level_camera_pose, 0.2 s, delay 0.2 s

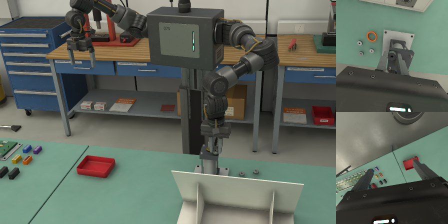R -439 590 1656, 0 100 0, 90 0 -43, 110. L 143 845 1253, 0 100 0, -95 0 32, 23. Camera 1018, -3 47 88, 100 6 0
R390648664500600500590500457110 L536711563500600500405500532023

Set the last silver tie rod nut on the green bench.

R390647664 L537706562500600500415500552000
